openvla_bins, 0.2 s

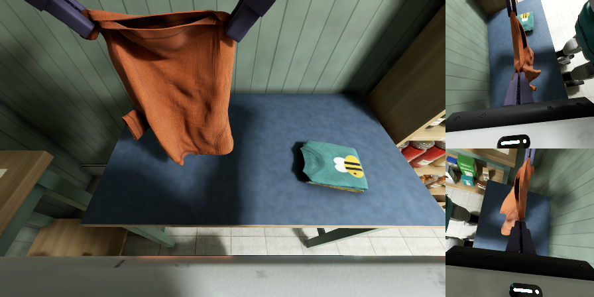R 20 -165 231, -54 31 78, 3 -92 38, 3. L -191 -173 234, 55 34 76, -3 92 -39, 3. Base. Head 0 54. Camera 480, 0 -58 -81

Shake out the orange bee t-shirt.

131 119 122 131 125 127 2 131 120 121 131 129 125 0 128 128 128 128 128
